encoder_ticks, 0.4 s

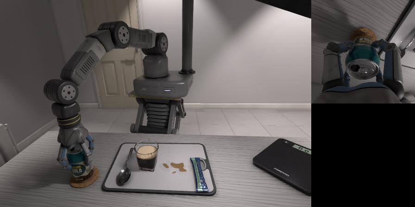R joints 12 72 54 0 53 -88, 524 -102 79, 1 0 -100, 23 97 0, 58, tips 0 -37 123, 35 0 123, 0 35 123, -36 0 123. Torso joints 269. Camera 854 290 440, -87 -32 -38, -32 95 -6
2179,2871,2658,2049,2654,1043,58,0,-37,123,35,0,123,0,35,123,-36,0,123,269

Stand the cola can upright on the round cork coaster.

2180,2873,2657,2049,2654,1043,47,0,-36,123,34,0,123,0,34,123,-35,0,123,268
